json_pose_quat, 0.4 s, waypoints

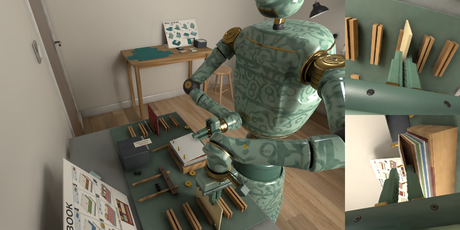R 404 -30 83, 99 0 -15, -15 0 -99, 14. L 525 297 116, 0 0 -100, 100 -1 0, 3. Base. Camera 799 627 699, -33 -77 -54, -91 41 -2
{"right": {"position": [0.404, -0.030, 0.083], "rotation": [0.461, -0.538, 0.535, -0.460], "gripper": 0.014}, "left": {"position": [0.525, 0.297, 0.116], "rotation": [0.001, 0.710, 0.704, -0.002], "gripper": 0.003}, "base": [0.000, 0.000, 0.000]}

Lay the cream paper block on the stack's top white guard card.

{"right": {"position": [0.376, -0.061, 0.088]}, "left": {"position": [0.523, 0.285, 0.158], "rotation": [0.004, 0.710, 0.704, 0.001], "gripper": 0.000}}
